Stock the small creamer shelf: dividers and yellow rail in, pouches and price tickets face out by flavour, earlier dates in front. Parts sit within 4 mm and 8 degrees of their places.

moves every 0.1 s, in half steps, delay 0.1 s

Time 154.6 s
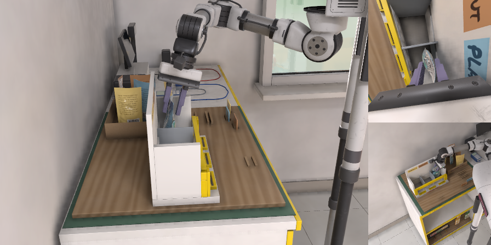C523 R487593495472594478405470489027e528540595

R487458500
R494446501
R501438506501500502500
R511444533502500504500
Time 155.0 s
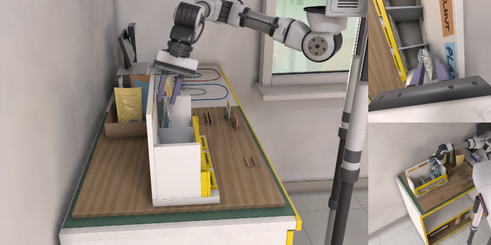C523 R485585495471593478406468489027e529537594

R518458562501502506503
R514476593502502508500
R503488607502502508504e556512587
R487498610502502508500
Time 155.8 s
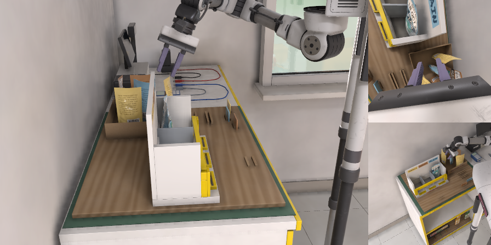C523 R482575529460589480410457491033e548538620

R427510589503502512500
R422510583502502510500
R416510576502502510500
R411512570501502511500
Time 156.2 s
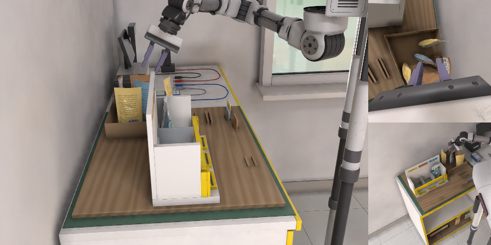C523 R465577549452586482413451492033e553544626

R411512561501502511500
R424514544502502508500
R442512527503502505500
R468508512502502504500
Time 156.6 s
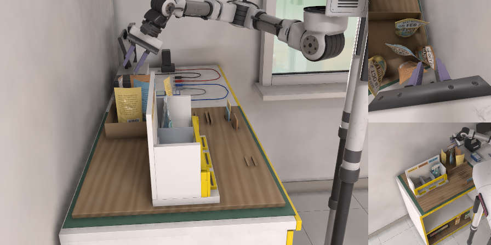C523 R449580560447583483416446493033e551548625

hold
hold
hold
hold
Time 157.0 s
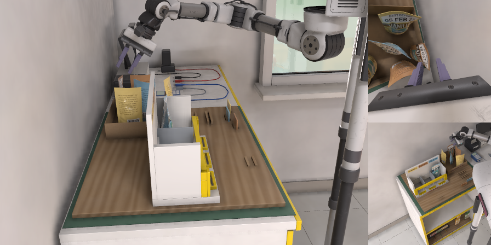C523 R445581562446583484417445493033e549548624

hold
R499498498
hold
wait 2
R499504498498500492500
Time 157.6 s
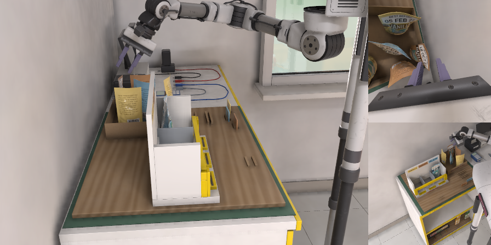C523 R445580561446583484417445493033e549548624

R497506497499500483500
R494508496500500471500
R494510496500500467500
R494510496499500465500
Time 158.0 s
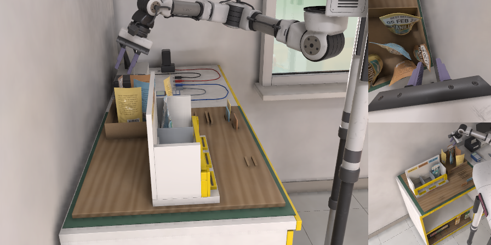C523 R444582561459590484410457493033e545547620

R494510496499500465500
R495510494499500465500
R495510494499500465500
R494508496498500468500
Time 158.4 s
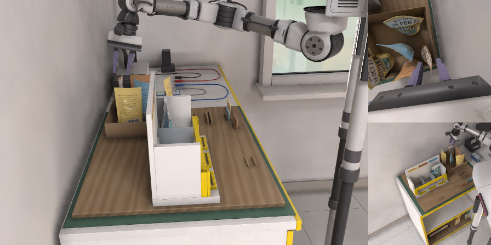C523 R443584560486598483401484493033e533545605

R494510496500500471500
R498528496500500480500
R501548497499500489500
R501560502
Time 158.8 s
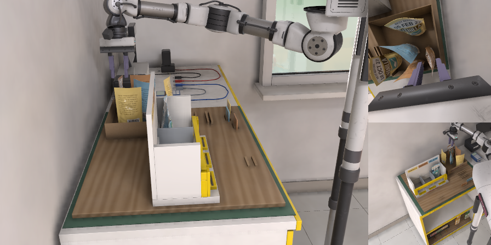C523 R443588559500598482400499493033e528546596

R501558502500500500497
R500550500
R500538500
R500520500
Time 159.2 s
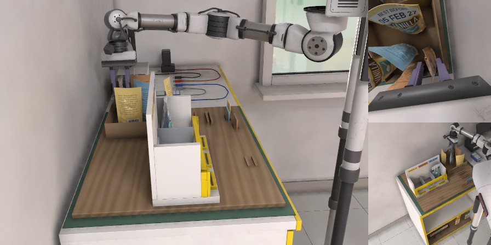C523 R443600559501598482400500493033e528552598

hold
hold
R500500500500500500497
hold
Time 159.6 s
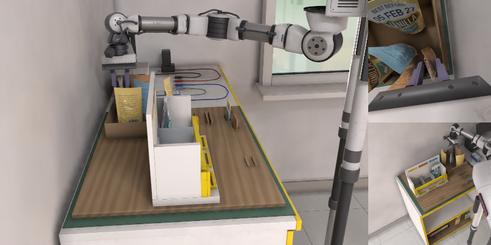C523 R443601559501598482400500493027e528553598

R500500500500500500497
hold
R500500500500500500497
hold
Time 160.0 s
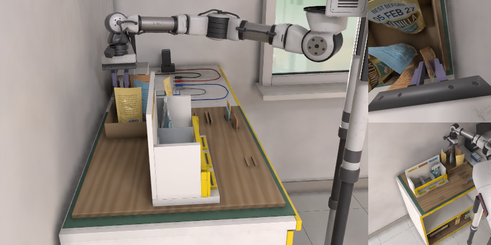C523 R443601559501598482400500493022e528553598

R500500500500500500497
hold
R500500500500500500497
hold
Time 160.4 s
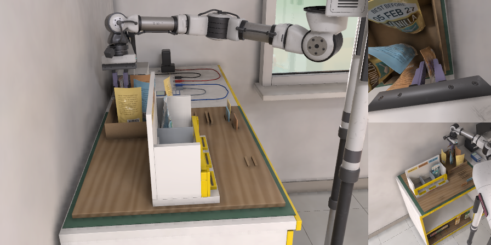C523 R443601559501598482400500493019e528553598

R500500500500500500497
hold
R500500500500500500497
hold
R500500500500500500497
hold
hold
hold
R500500500500500500497
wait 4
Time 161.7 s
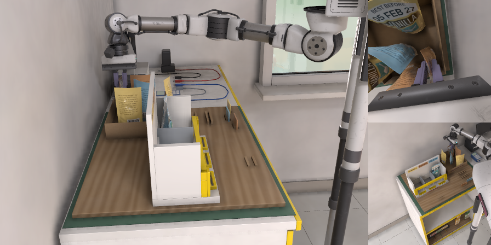C523 R443601559501598482400500493013e528553598

hold
hold
hold
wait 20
R500474500
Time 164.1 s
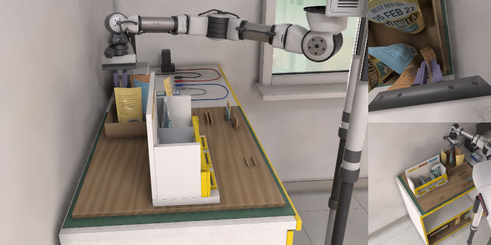C523 R443601559501598482400500493013e528553598

R500446500
R499416498
R500400500
R500390500
